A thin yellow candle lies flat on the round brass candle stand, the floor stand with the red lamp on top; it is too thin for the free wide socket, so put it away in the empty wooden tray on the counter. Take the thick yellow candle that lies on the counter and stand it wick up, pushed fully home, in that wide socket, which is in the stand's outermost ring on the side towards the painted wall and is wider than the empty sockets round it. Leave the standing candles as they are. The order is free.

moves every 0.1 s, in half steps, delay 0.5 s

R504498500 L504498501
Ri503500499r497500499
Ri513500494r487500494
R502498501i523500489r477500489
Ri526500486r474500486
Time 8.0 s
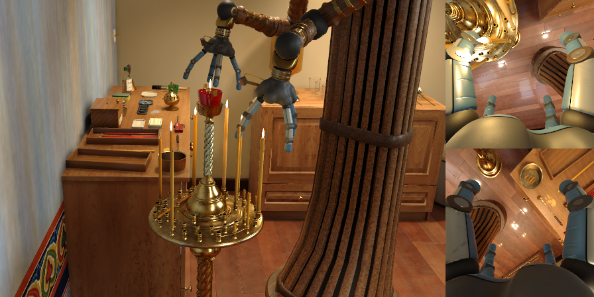C521 R489636789483597482485515598195t500390679i609500679m500609679r391500679e577589869 L538646659483599503443488581195t500610679i610500679m500390679r390500679e582572756

Ri521500486r479500486
Ri513500490r487500490
Ri505500496r495500496
Ri505500496r495500496
Ri504500496r496500496
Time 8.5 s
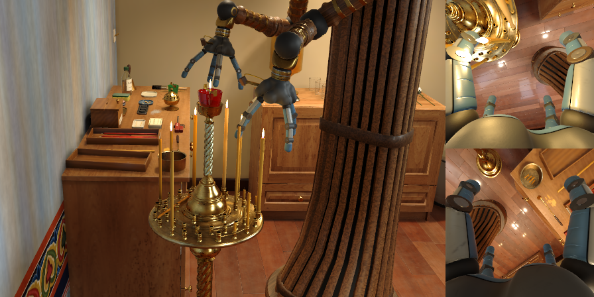C521 R489636788483597482485515598195t500390679i627500671m500609679r373500671e577589869 L538646659483599503443488581195t500610679i610500679m500390679r390500679e582572756

R501500496499500502500t500506500m500494500 L507496498
R498502488t500512500i502500498m500489500r498500498 L512492498
R491506475497498503500t500511500m500489500 L520484497
R482510458495498507500t500509500m500489500 L529476497
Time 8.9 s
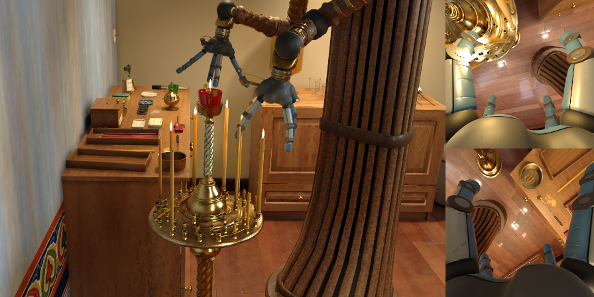C521 R489636788483597482485515598195t500390679i643500660m500609679r357500660e577589869 L538646659483599503443488581195t500610679i610500679m500390679r390500679e582572756

R472514441494496509500t500506500m500489500e471526471 L541468495
R466518428492496510500t500505500m500489500e465528464 L550462494
R460522422491496512500t500505500m500489500e468534457 L556460490497500503500
R459522419490496513500t500507500m500489500e470534451 L562464484493498506500
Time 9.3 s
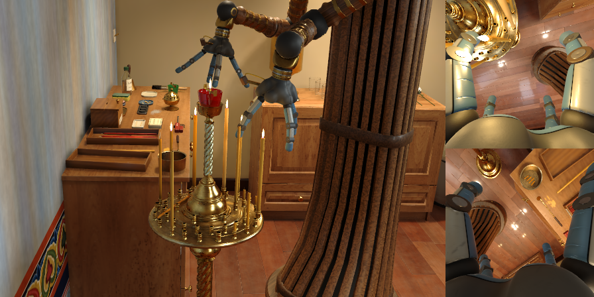C521 R488636787482597481484516597181t500400679i643500661m500600679r357500661e576590867 L539644659483599503443488581195t500610679i610500679m500390679r390500679e582572756

R460520417490494513500t500508500m500489500e472534450 L568472475490496509500
R460520417490494513500t500508500m500489500e476532447 L572480470486496514500
R460522417490496515500t500508500m500489500e478530446 L577488464482494519500
R458522417490496515500t500508500m500488500e479528444 L579494458479494522500
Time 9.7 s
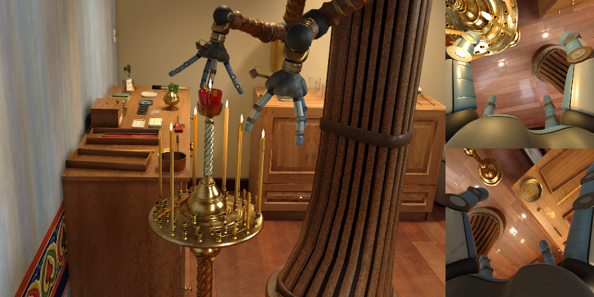C521 R480640773477594476481520596159t500408679i643500660m500587679r357500660e569597859 L548637657483598502443488582195t500610679i610500679m500390679r390500679e583572757

R457522418489496513500t500508500m500488500e480528441 L580498454475492525500
R457522418489496513500t500508500m500488500e484528438 L580498454473492524500
R457522418490496515500t500509500m500488500e486526437 L580498454473492524500
R458522417490496515500t500511500m500487500e490524434 L578500455475492525500
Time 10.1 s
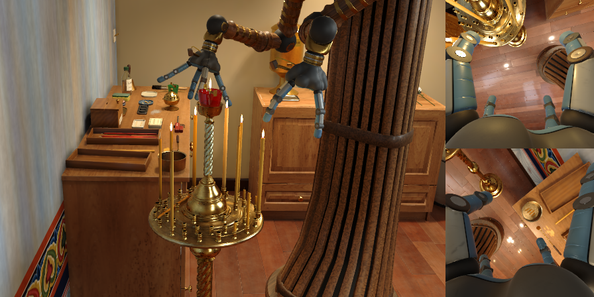C521 R470646755471590469475524594135t500418679i643500660m500573679r357500660e563604847 L562632651473596492442491581195t500610679i610500679m500390679r390500679e588577760

R457522418490496513500t500512500m500487498e492522428 L569500461479494522500
R457522418490496513500t500512500m500487492e496522423 L561500466480494518500
R457522418490496515500t500513499m500488488e501520416 L544500475486496514500e505508493
R457520418490496515500t500513498m500489486e507520406 L529498486491498507500e488496491
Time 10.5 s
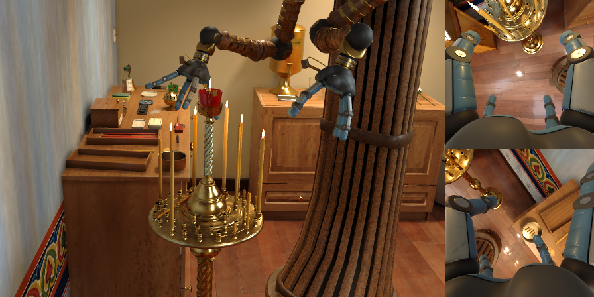C521 R460651736464585461469529591111t500429679i643500660m500559679r357500660e558610833 L578631640458587473439495579195t500610679i610500679m500390679r390500679e596583761

R463518430490496513500t500513493m500489491e513516408 L516498493494498504500e485492494
R473514448492498510500t500511491m500489496e515510420 L507500498
R477508461494500509500t500510489m500490499e516506427
R482508465494500509500t500512491m500495500
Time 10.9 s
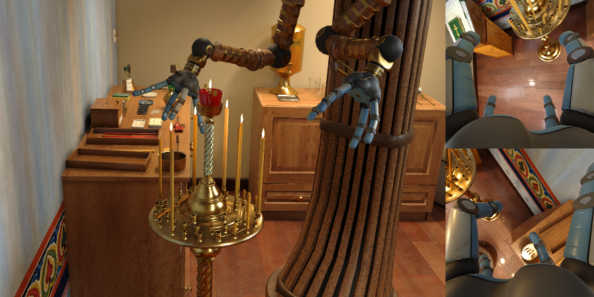C521 R450656718459579454463532587078t500444679i643500660m500542674r357500660e557615815 L592630632447574459436497577195t500610679i610500679m500390679r390500679e599587759

R483512461495498507500t500510494m500495500e535500389
R477512454494498509500t500507497m500495500e533492369
R474510447494498509500t500505499
R474512447494498509500t500504500
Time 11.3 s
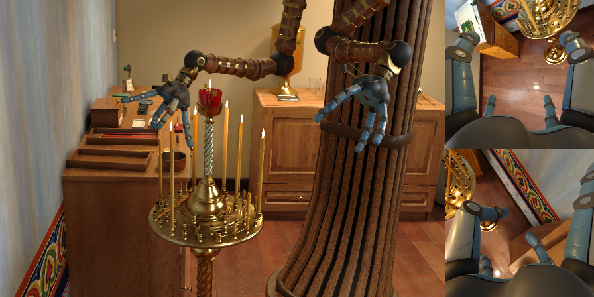C521 R442660703455573448459534584048t500461671i643500660m500528663r357500660e560618797 L594630630445571456436498576195t500610679i610500679m500390679r390500679e598586759

R470512450494500509500t500504500e488484433
R476510458494500509500e483486450
R484506474t500502499i502500498m500496498r498500498
R493500486499500504500t500502500i503500497m500499500r497500497
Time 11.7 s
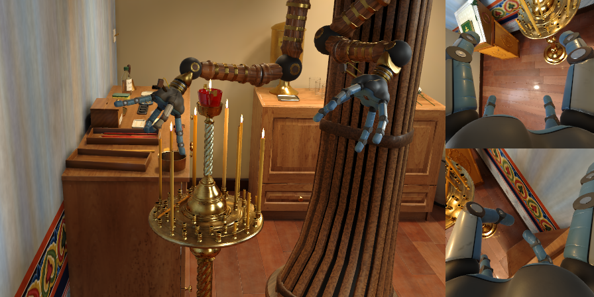C521 R437663693452568444455536582029t500473663i643500660m500521663r357500660e565616773 L594630630445571455435498576195t500610679i610500679m500390679r390500679e598586759

R500498496t500501499m500498499
Rt500503498i501500499m500496497r499500499
Rt500502500i505500496m500502500r495500496
R502498501
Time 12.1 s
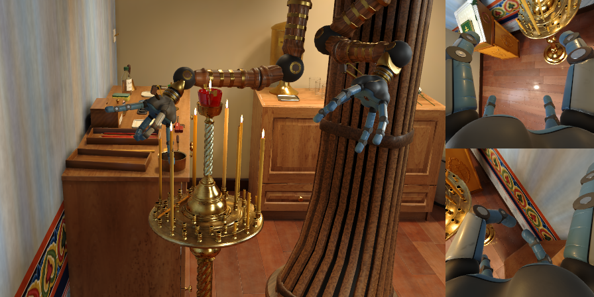C521 R430666683450563441452537580023t500477663i643500660m500520663r357500660e563614761 L594630630445571456435498576195t500610679i610500679m500390679r390500679e598586759

Ri504500497m500503502r496500497
hold
R506496502 L506500500
hold
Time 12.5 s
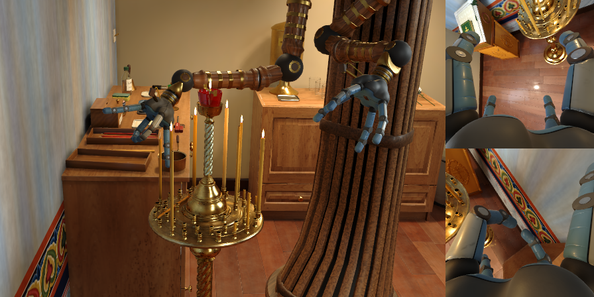C521 R430666681449562441451536580017t500480661i642500661m500516661r358500661e563613761 L594630630445571456435498576195t500610679i610500679m500390679r390500679e598586759

hold
R504498500
hold
hold
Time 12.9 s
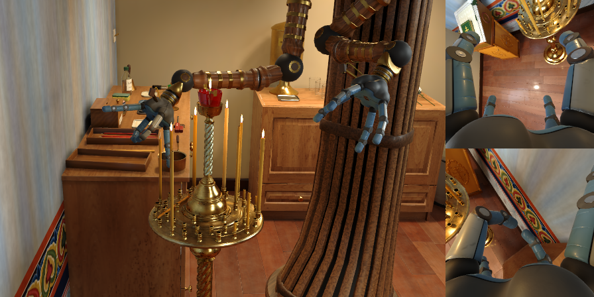C521 R429666681449562441452536580020t500480662i646500658m500520663r354500658e563613761 L594630630445571456435498576195t500610679i610500679m500390679r390500679e598586759

R504496501 L502504501
Re500514496 L504514501e500516496
R504496501e500526494 L504522500e500530496
Re499530491 L504526500e500534496
R503496499e499526491 L502526501e500530496
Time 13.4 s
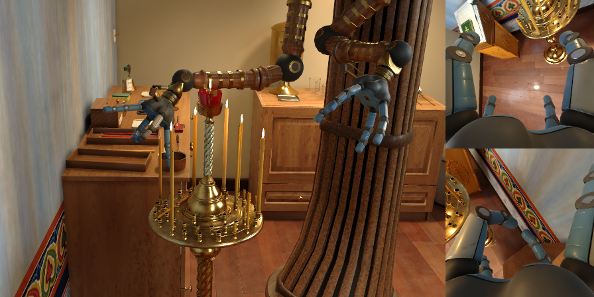C521 R430666681449562441452536580020t500480662i645500659m500520663r355500658e563613761 L594630630445571456435498576195t500610679i610500679m500390679r390500679e598586759

Re499522491 L502524501e499526497
L504514501e500518496
Le501508496
L504500500
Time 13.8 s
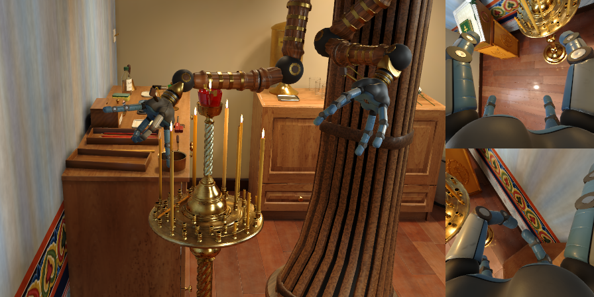C521 R430666682449563441452536580020t500480662i645500659m500520663r355500658e563618761 L595634630445571456435498576195t500610679i610500679m500390679r390500679e598591759

hold
hold
hold
hold
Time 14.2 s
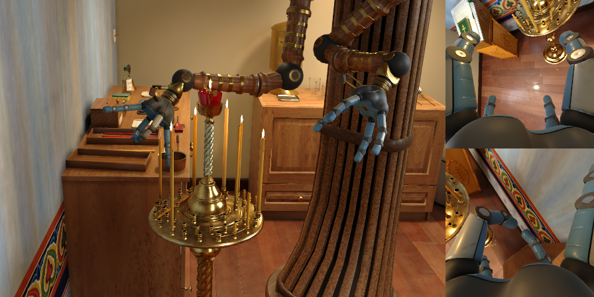C521 R430666682449563441452536580020t500480662i645500659m500520663r355500658e563622760 L594638630445571456435498576195t500610679i610500679m500390679r390500679e598595759

R503498499
R502494494
R503492493497498501500
R502490490e492498499
R500490489497498501500e490498498
R499486487e490496492
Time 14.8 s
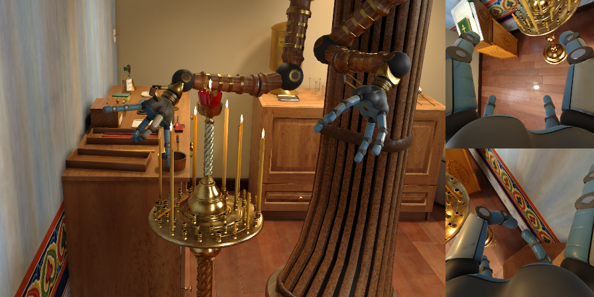C521 R430666682449563441452536580020t500480662i645500659m500520663r355500658e563622760 L594638630445571456435498576195t500610679i610500679m500390679r390500679e598595759

R498484482497498501500e490496492
R497480480495498502500e488496493
R498480478495498502500e488496493
R498478478495498502500e486496492
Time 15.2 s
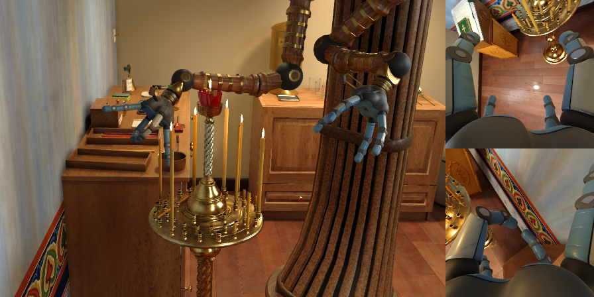C521 R429664679450562439451537579020t500480662i645500659m500520663r355500658e562621760 L595638630445571456435498576195t500610679i610500679m500390679r390500679e598594759

R496476477495498502500e483496493
R495476474495498502500e481496493
R496476473495496502500e480496492
R496474473495496502500e479494494
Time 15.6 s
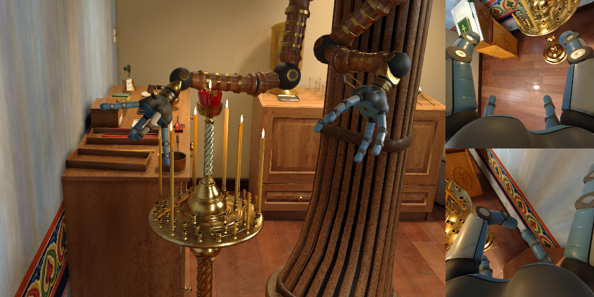C521 R428661675450559437449539577020t500480662i645500659m500520663r355500658e560621759 L594638630445571456435498576195t500610679i610500679m500390679r390500679e598594759

R495472474495496502500e478494496
R494472472495496502500e478494496
R494472472495496502500e475496497 L504500501
R493472474495496502500e475494497
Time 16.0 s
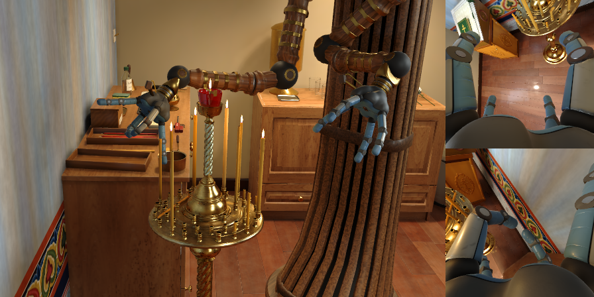C521 R427657670450557434448541575020t500480662i645500659m500520663r355500658e557620758 L595638630445571456435498576195t500610679i610500679m500390679r390500679e598595759

R494472476495496502500e477494499
R494472476494496504500e476494501
R494476478495496502500e473494502
R495478479495496502500e471494502
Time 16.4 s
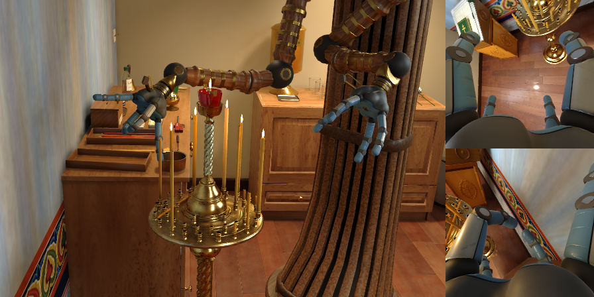C521 R425651663452554431445543572020t500480662i645500659m500520663r355500658e552619758 L595638630445571456435498576195t500610679i610500679m500390679r390500679e598594759

R495478481497496503500e473494504
R496480483497496503500e472494506
R495482485497496501500e472494506
R496486488499494502500e471494508
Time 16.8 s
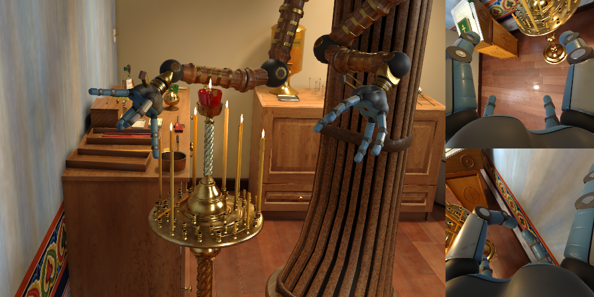C521 R422646658453550428442544569020t500480662i645500659m500520663r355500658e547618759 L594638630445571456435498576195t500610679i610500679m500390679r390500679e598594759

R496490488499494502500e470494510
R497492490e472494511
R498494495499496502500e473496513
R499498497499496502500e473496513
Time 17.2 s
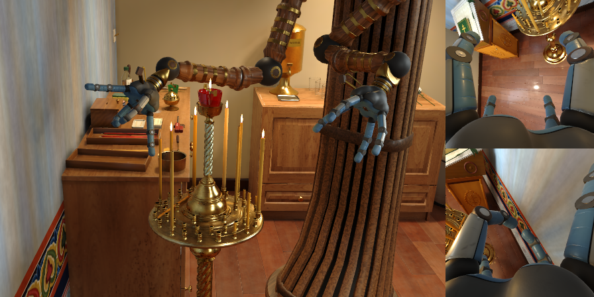C521 R421642653454548425440545566020t500480662i645500659m500520663r355500658e541617760 L594638630445571456435498576195t500610679i610500679m500390679r390500679e598594759

R498502499500496500500e473494513
R500504500501496498500e473494515
R500508504503496499500e474494516
R502512507e478496517
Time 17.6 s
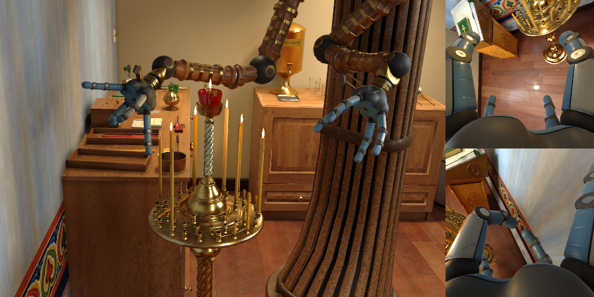C521 R419640651456548424437544564020t500480662i645500659m500519663r355500658e536617763 L594638630445571456435498576195t500610679i610500679m500390679r390500679e598594759

R502512507503496499500e478494517
R503516510503496499500e478494517
R503516510503498499500e480496518
R504518512503498499500e480496518
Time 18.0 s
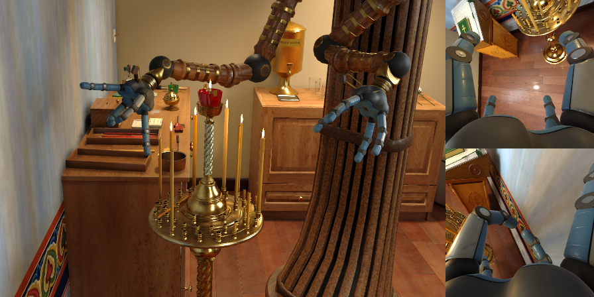C521 R418641650458548423436544563020t500480662i645500659m500519663r355500658e531616767 L595638630445571456435498576195t500610679i610500679m500390679r390500679e598594759

R503518514503498499500e480496518
R503520514503498497500e483496517
R506520513503498497500e483496515
R506520513503498499500e486496514
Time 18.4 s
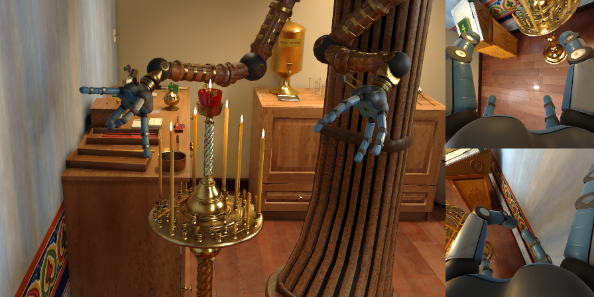C521 R418645652460550423434543562020t500480662i645500659m500519663r355500658e528616772 L594638630445571456435498576195t500610679i610500679m500390679r390500679e598594759

R505520515503498499500e486496514
R507520516503498497500e486496514
R505518515503498497500e487496512
R506516513e490496509
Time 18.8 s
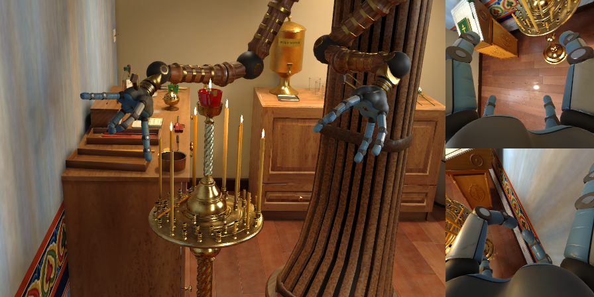C521 R418650655462552424434543562020t500480662i645500659m500519663r355500658e525615776 L594638630445571456435498576195t500610679i610500679m500390679r390500679e598595759

R506514511503500499500e490496509
R507512509503500499500e491496507
R505510509503500499500e490496505
R504506506e490496503
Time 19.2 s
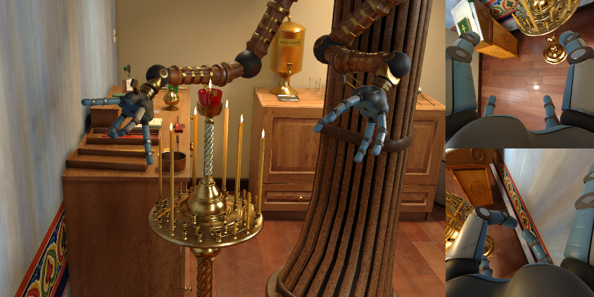C521 R419655658464555425434542562020t500480662i645500659m500519663r355500658e524615780 L594638630445571456435498576195t500610679i610500679m500390679r390500679e598595759

R504504506
hold
hold
hold
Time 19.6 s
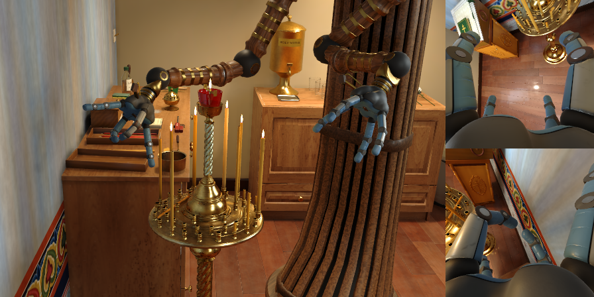C521 R419659661464556426435542563020t500480662i645500659m500519663r355500658e523615782 L594638630445571456435498576195t500610679i610500679m500390679r390500679e598594759

hold
hold
hold
hold
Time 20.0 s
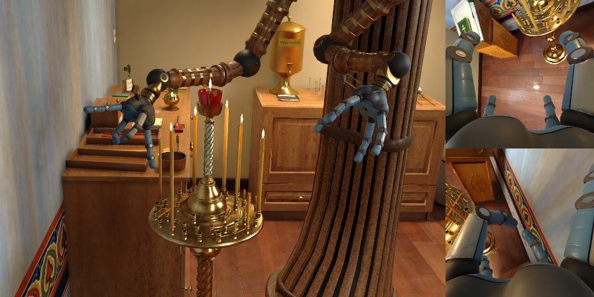C521 R419660661464557426435542563020t500480662i645500659m500519663r355500658e524615782 L594638630445571456435498576195t500610679i610500679m500390679r390500679e598594759

R504496500
hold
R504496501 L504504501
Re491504501 L504508501e499510497
L503510499e499514497
Re493512497 L503510499e500516496
Re493512497 L504512501e499516497
Re493514497 L504516501e499518497
Re493516497 L504520501e499520497
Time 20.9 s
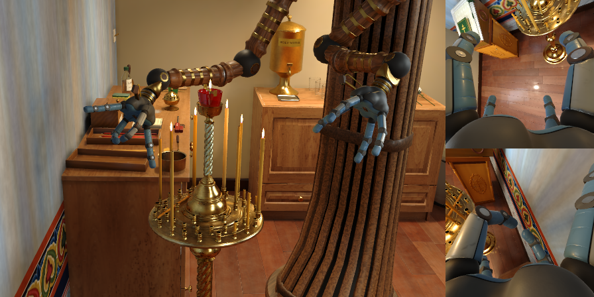C521 R419660662464557426435542563020t500480662i645500659m500519663r355500658e523616783 L595639630445571456436498576195t500610679i610500679m500390679r390500679e598595759

R504496500e493518497 L504522500e499524497
Re490522498 L504524500e499528497
Re490524498 L502526501e499530497
Re491524496 L502528501e499530497
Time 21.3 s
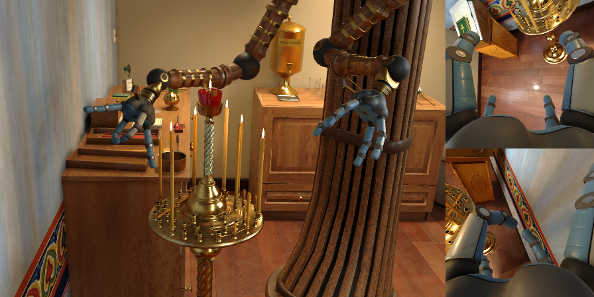C521 R419660662464557426435542563020t500480662i645500659m500519663r355500658e523619783 L594642630445571456435498576195t500610679i610500679m500390679r390500679e598598759

Re491526496 L504530501e499532497
Re488528497 L504532500e499534497
R502496501500500500500e488530497 L504534500e499538497
Re486530497 L502536501e499538497
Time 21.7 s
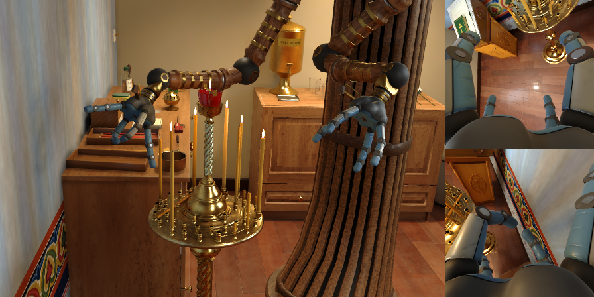C521 R420660661464557426435542563020t500480662i645500659m500519663r355500658e523625783 L594648630445571456435498576195t500610679i610500679m500390679r390500679e598604759

Re486532497 L502538501e501540498
Re486532497 L504540501e501542498
R504496500e486534497 L504540500e499542497
Re486534497 L504542500e499542497
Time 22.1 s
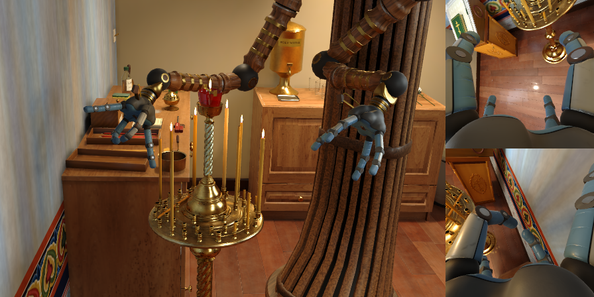C521 R419660662464557426435542563020t500480662i645500659m500519663r355500658e522631783 L595655630445571456435498576195t500610679i610500679m500390679r390500679e598611759

Re484532496 L504544501e499542497
Re482532497 L502544501e501542498
Re482532497 L502544501e499542497
Re483532495 L504544501e499542497
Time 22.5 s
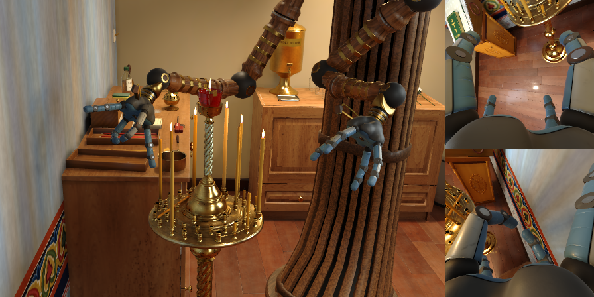C521 R419660661464557426435542563020t500480662i645500659m500519663r355500658e520639783 L594664630445571456435498576195t500610679i610500679m500390679r390500679e598620759

Re483532495 L504546500e501542498
Re483530495 L503544499e501542498
Re481528495 L502542501e499542497
Re481528495 L504540501e499542497
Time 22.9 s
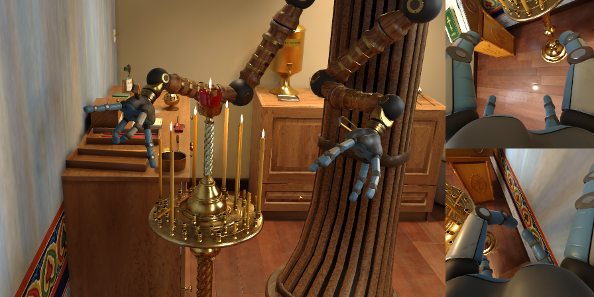C521 R419660661464557426435542563020t500480662i645500659m500519663r355500658e518647783 L594674630445571456436498576195t500610679i610500679m500390679r390500679e598629759

Re481528495 L504540501e499542497
Re481528495 L503540499e499542497
Re478528496 L503540499e499542497
Re478528496 L504540501e501544498
